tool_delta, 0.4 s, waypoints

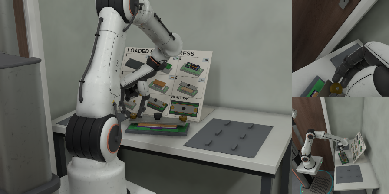R -63 455 1380, -2 100 1, -100 -2 9, 22, tips 23 43 177, 34 87 178, 9 87 178, -14 61 80, -31 59 72. Base. Camera 519, -1 27 96, 100 3 0

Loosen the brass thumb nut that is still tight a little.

R500500500500500500518t499490500i499512500m500512500r500500504l501497504
